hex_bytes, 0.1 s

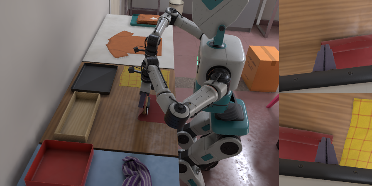R 74 865 1334, -12 99 -7, 10 8 99, 1. L 52 866 1124, -12 99 9, 10 -8 99, 1. Base. Camera 964, 3 58 82, 100 -5 0

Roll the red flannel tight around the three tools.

7598038648198217FDFFF7697F085B7E980A7F7FFF800800800
